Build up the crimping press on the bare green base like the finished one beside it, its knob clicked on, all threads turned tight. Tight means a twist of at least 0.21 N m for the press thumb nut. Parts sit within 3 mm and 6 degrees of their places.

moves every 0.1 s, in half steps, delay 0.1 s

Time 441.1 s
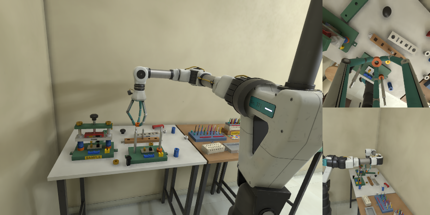C516 R479589458500600500593500537025t500484699i516510699m482511699e560515492

R511430369500510500500e450468479
R511470399500508500500e461482484
R508512433
R505540466
R504546485
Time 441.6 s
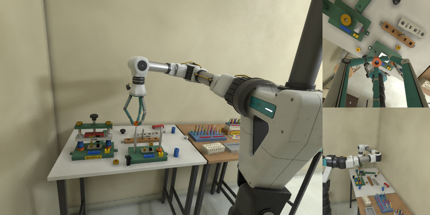C516 R480582437500600501595500531025t500484699i516510699m482511699e552512488

R503534493m519490493
R502522496
hold
hold
hold
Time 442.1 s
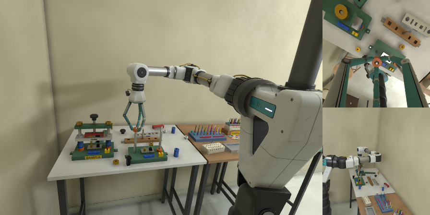C516 R480588436500600500595500531024t500484699i516510699m482511699e551514488

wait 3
R502500496
hold
R502502496
R500502497
R502504499
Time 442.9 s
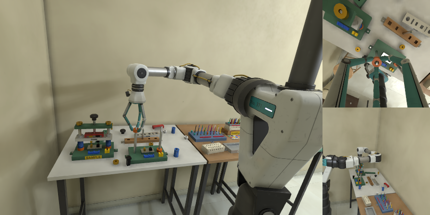C516 R480588436500600500595500531024t500484699i516510699m482511699e551514488

R502504499
R503504498
R503504498
R502504496
hold
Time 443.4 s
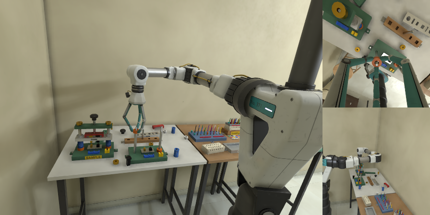C516 R480590436500600500595500531024t500484699i516510699m482511699e551514488

hold
hold
hold
R502518499
R502540499t499511497i483492494m519489493
R502570499
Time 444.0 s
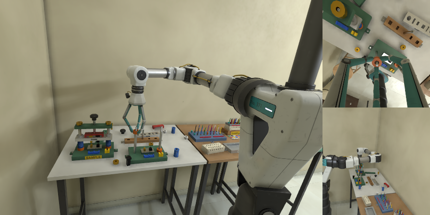C516 R480592436500600500595500531024t500484699i516510699m482511699e551515488

R503590498
R503602498e494528499
R503604498e490524497
R503592498e489524495
R502574499
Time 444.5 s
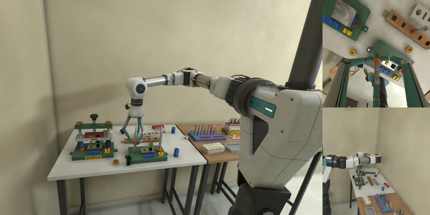C516 R480610436501600500595499531025t500484699i516510699m482511699e549520488

R503552498
R503532498t499509498i487494496m515492495
R503516498t500503499i496498499m505497499
Rt500499500i501500500m499500500
Rt500499500i501501500m499501500
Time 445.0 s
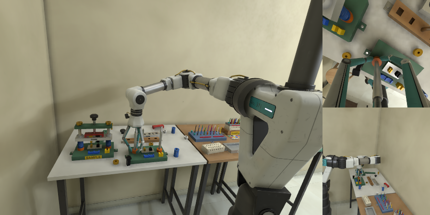C516 R480620436500600500595500531026t500483700i516510699m481512700e548522487

Rt500498500i501501500m499501500
Rt500498500i502501500m498501500
Rt500493500i504503500m496502500
Rt500493500i504502500m496502500
Rm498501500
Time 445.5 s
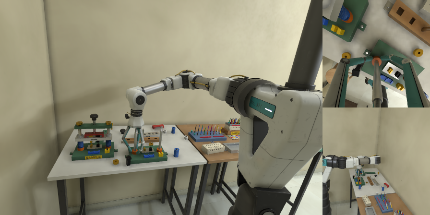C516 R480620436500600500595500531036t500477700i520512700m477514700e548522487

Ri502500500m501499500
Ri501500500
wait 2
R500472497
R500444497
R500406497
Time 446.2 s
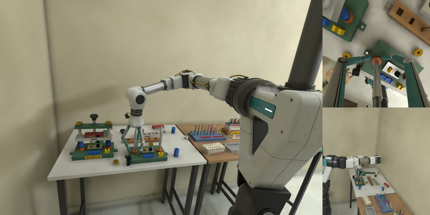C516 R480617436500600500595500531039t500474700i523513700m478513700e549522488

R503378498
R503354498
R508346504e524456505
R530378538500502500500
R558426577500506500500
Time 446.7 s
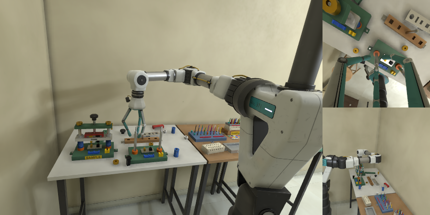C516 R482589439500600500595500530039t500474700i523513700m478513700e553515489

R582478611500508500500
R594510630500510500500
R598528636500512497500
R599536638500514497500
R601538637502514499500
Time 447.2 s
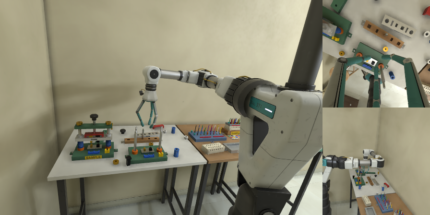C516 R498591462500600499597500524039t500474700i523513700m478513700e581521496

R601538637502514499500
R601536637503514500500e632540489
R599536638502514499500e624538484
R599538638502514499500e614536480
R601538637500514500500e601528476
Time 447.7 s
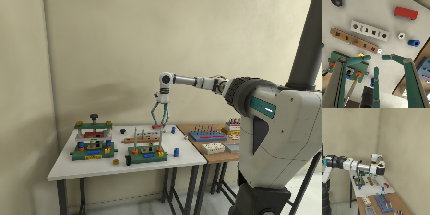C516 R518599490500600500599500515039t500474700i523513700m478513700e607529494

R600538635502514499500e588524476
R599536634503512500500e574520476
R590536622503510500500e561518478
R579536606502508499500
R557538575
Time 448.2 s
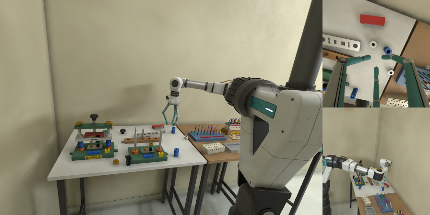C516 R536607516500600499600500507039t500474700i523513700m478513700e622533489

R536538546
R518530522
R507520507
R503510500
hold
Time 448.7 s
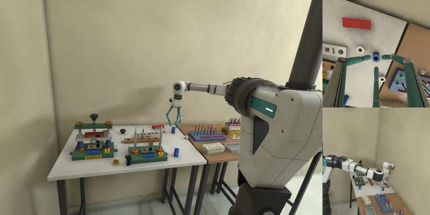C516 R541613522500600500600500506039t500474700i523513700m478513700e624533489

hold
hold
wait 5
R499516498
R499534498
R499540498e490510503
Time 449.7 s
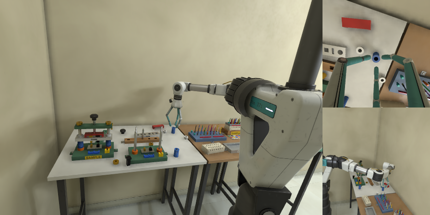C516 R540615522501600500600499505039t500474700i523513700m478513700e623533489

R499534498e496508501
hold
hold
hold
Rt500503500i497498500m503498500
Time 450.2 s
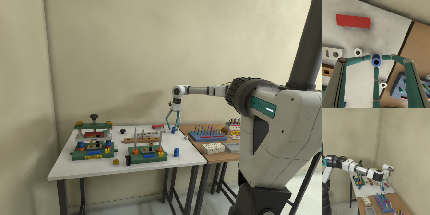C516 R540620522500600500600500506039t500474700i523513700m478513700e623534489

R502498499t500506500i495497500m505497500
hold
Rt500505500i495497500m505497500
R500498497t500506500i495497500m505497500
Ri495497500m505497500
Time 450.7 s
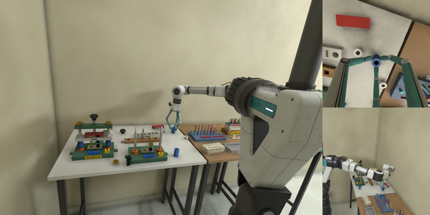C516 R540620522500600500600500505025t500481700i516509700m484510700e623534489

Rt500503498i496498498m504497498
Rt500508497i489494496m511493496
Rt500513495i483490493m517490493
Rt500514496i482490493m518490493
hold
Rt500513496
Ri482489493
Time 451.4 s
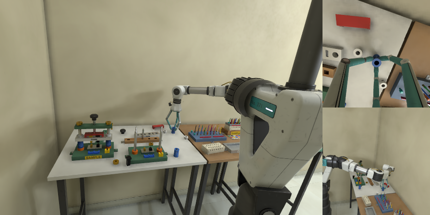C516 R540620522501600500600499505022t500483699i515509699m485509700e623534489

R500498497
hold
hold
R500476493
R497454482
R486432453501494502500
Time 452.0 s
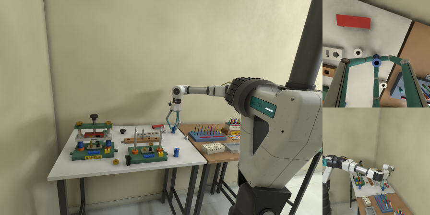C516 R540618521501600500600499505022t500483699i515509699m485509699e623533489

R477422423501488502500e500498500
R467416393500482500500e492498503
R462412375499478498500e483496507
R456408364499474498500e474492511
R455408360500472500500m518491493e459488515
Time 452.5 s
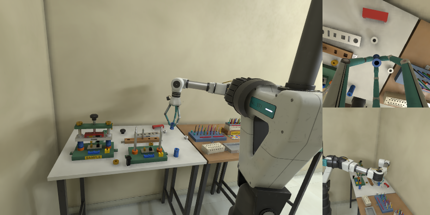C516 R533602502500600501599500517022t500483699i515509699m485509699e622532490

R455408360500470500500e448488517
R455408360499470498500e436484521
R455408360499468498500e420476523
R455408360499468498500e409474521
R457408358499470498500
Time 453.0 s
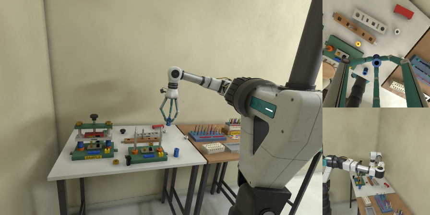C516 R524584475500600501593499537022t500483699i516509699m485509699e608529494

R457408358500472500500
R457416358500474500500
R460434366499478498500
R472486399499484498500
R486538439
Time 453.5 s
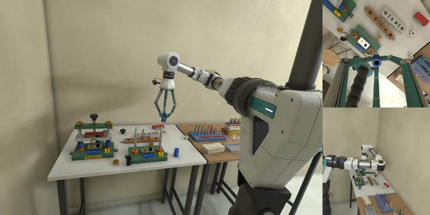C516 R515570449501600502585499553022t500483699i516509699m485509699e585520496

R496564474
R501562492
R502544496
R502528496
hold
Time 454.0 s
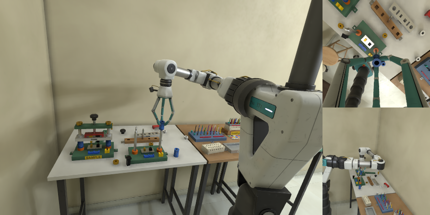C516 R514581445501600501584499554022t500483699i516509699m485509699e584521496

hold
hold
R502498499
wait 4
R503496498
hold
Rt500512496i481490492m518492493
hold
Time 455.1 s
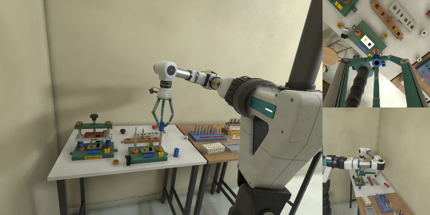C516 R514582446501600501584499554022t500483699i516509699m485509699e585521496

hold
hold
R502500499
hold
R502502499
R502502496
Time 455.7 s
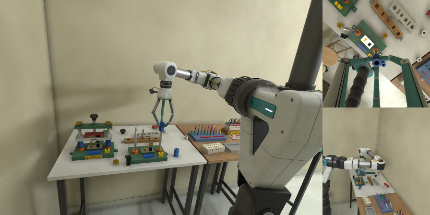C516 R514582446501600501584499554022t500483699i516509699m485510699e585521496

R502504496
R502504496
R500504497
R500504497
R502504499
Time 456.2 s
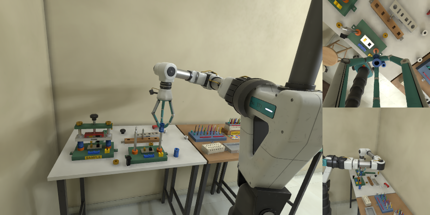C516 R514584446501600501584499554022t500483699i516509699m485510699e585522496

R503504498
Rt500511497i481491493m518490493
hold
hold
hold
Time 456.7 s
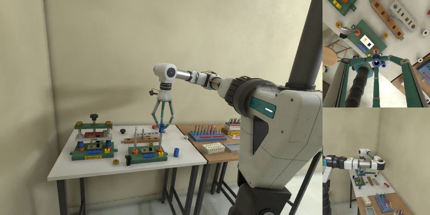C516 R514585446501600501584499554022t500483699i515509699m485509699e585522496

R502516496
R500538497
R500564497
R500582497
R503590498
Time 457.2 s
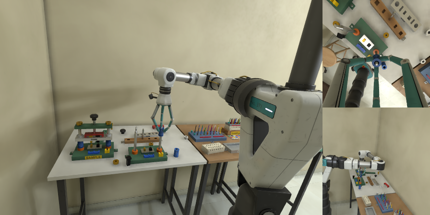C516 R514593445501600501584499554022t500483699i515509699m485509699e585523496

R503592498
R503580498t500509498i484491494m516493494
R502566496t500510497i482490493m518493493
R500546497t500511496i481489492m519492492
R502530499t500509497i485492494m514494495
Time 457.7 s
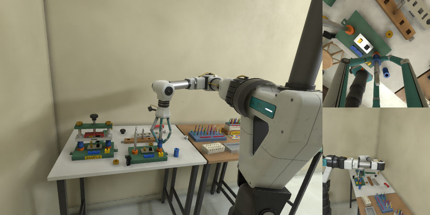C516 R514609445501600501584499554022t500483699i516509699m485509699e584524496

R502514499t500503500i495498499m504498499
Rt500499500i500501500m499500500
Rt500498500i501501500m499500500
Rt500498500i501501500m499501500
Rt500498500i502501500m498501500
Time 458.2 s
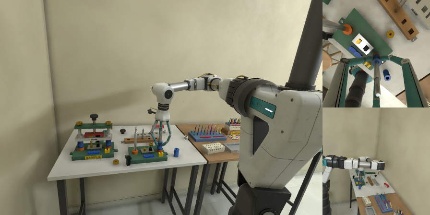C516 R514611446501600501584499554028t500480699i518511700m483511700e584524496

Rt500495500i504502500m496502500
Rm496502500
hold
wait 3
R502472496
R502446496
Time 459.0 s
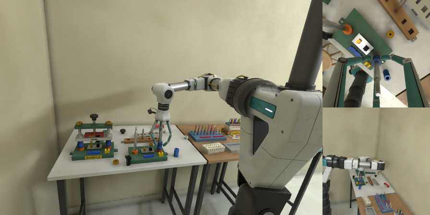C516 R514610446501600501584499554036t500476699i521512700m479513700e585524496

R502410496
R502384499
R502358499
R508350497500502500500t500498500i502501500m499501500
R532378497500514500500
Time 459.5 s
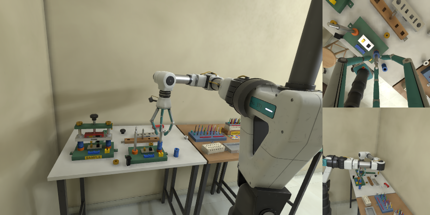C516 R514588446500600501584499554037t500475699i522513700m479513700e586522496

R565426498500530500500
R593498499500546500500m499500500
R609560500500556500500
R608602499498560501500
R599620498498558501500
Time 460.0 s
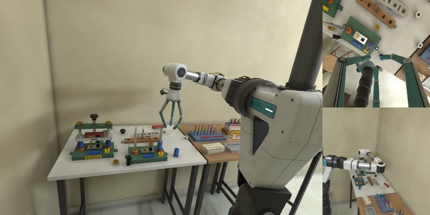C516 R530588446500600501596500527040t500474699i523513700m477513700e603524495

R574622496498546501500
R546616496500532500500
R522596496
R509574499
R503546498
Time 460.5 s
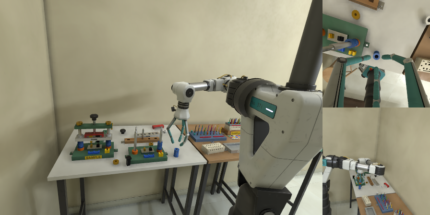C516 R539610446500600500600500506040t500474699i523513700m477513700e613523493

R502528499
hold
hold
hold
hold
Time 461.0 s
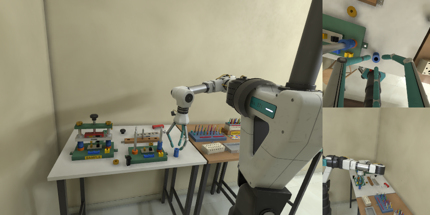C516 R540613446500600500600500505040t500474699i523513700m477513700e612523493

R500518497
R500534500
R500540500
R500532500
R502520499
hold
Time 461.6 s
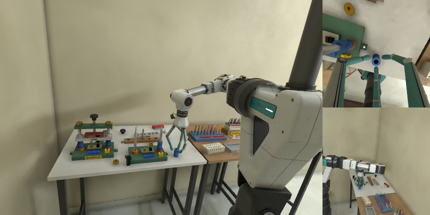C516 R539619446500600500600500505040t500474699i523513700m477513700e610523494

hold
Rt500502500i497498500m503498500
R500498497t500504500i495497500m505497500
Rt500504500
Rt500504500i495497500m505497500
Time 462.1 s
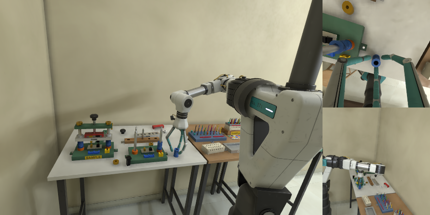C516 R539620446500600500600500505033t500476699i520511700m481511700e610523494

Rt500504500i495497500m505497500
Rt500504500i495497500m505497500
Rt500504500i499500499m501500499
Rt500503499i495497498m506497498
Rt500508497i488493495m512493495
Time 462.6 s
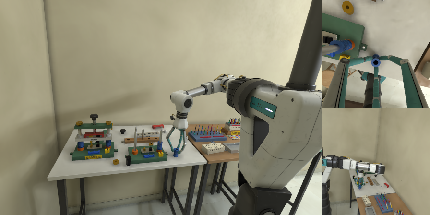C516 R539620446500600500600500505025t500481700i517509700m484510700e610523494

Rt500512496i481489493m519489493
Rt500513496i481490493m519489493
hold
hold
Rm517489493
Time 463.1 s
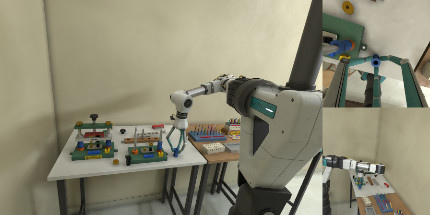C516 R539620446500600500600500505022t500482699i515508699m485509699e610523494

R500500497
hold
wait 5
R503500498
hold
hold
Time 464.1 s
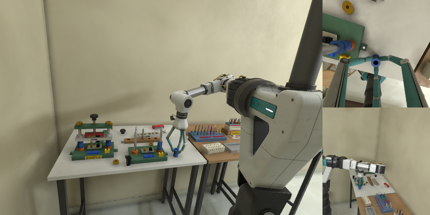C516 R539621446500600500600500505022t500482699i515508699m485508699e610523494

R500476497
R496450495500496500500
R485418486500492500500
R471396477500486500500
R445386461500480500500
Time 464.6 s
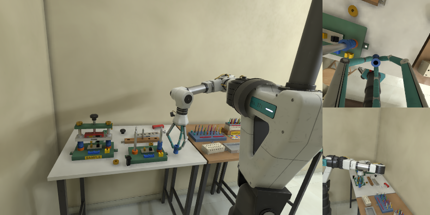C516 R537611445499600500600500509022t500482699i515508699m485508699e610523494

R423384447500474500500
R401390438498470501500
R389398435498468501500
R377402443500466503500
R372404456501466502500
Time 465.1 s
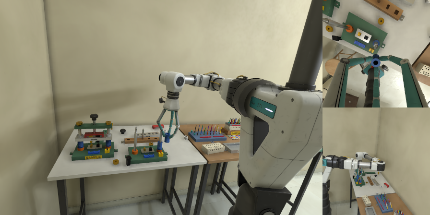C516 R518590435499600499596501528022t500482699i515508699m485508699e582522496

R368406477501466502500
R365408494500468503500
R362418511500470503500
R366438520500474503500
R392484518501480502500
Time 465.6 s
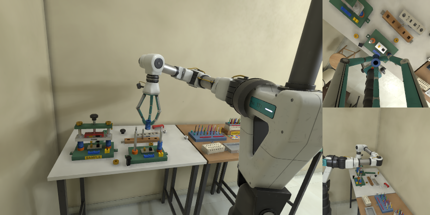C516 R491573434499600499587502548022t500482699i515508699m485508699e557520491

R426530514501486502500
R463554507t500513496i483490494e494494499
R485554503
R497538500500498503500
R502522499
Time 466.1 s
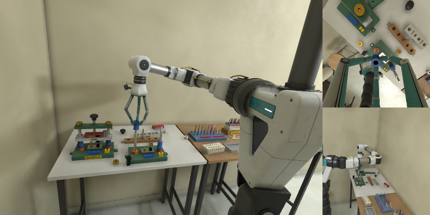C516 R481581436498600499584502554022t500482699i515508699m485508699e553519489

R503510498
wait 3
R500498497
hold
hold
R502498499
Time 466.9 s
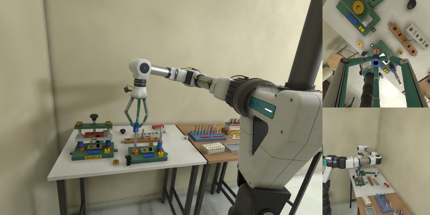C516 R481582436498600499584502554022t500482699i515508699m485508699e553519489

R504500499
hold
R503502498
R502502499
R500504497
R500504497
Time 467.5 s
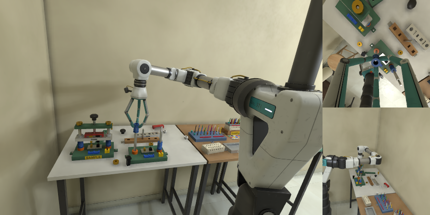C516 R481583436498600499584502554022t500482699i515508699m485508699e554520490

R502504496
R503504498
R503504498
hold
hold
